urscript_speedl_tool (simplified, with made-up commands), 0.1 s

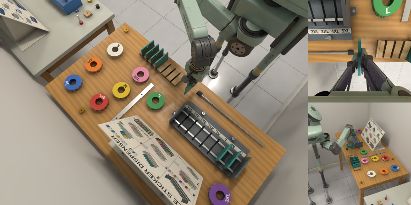R 152 784 378, 1 100 -3, -70 3 72, 5. Base. Camera 904, -3 94 34, 100 3 0

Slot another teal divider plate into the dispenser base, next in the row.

speedl(in_tool([0.067, -0.231, 0.010, 0.05, 0.00, -0.04]), a=5)
rq_move(255)
set_base([0.000, 0.000, 0.00])
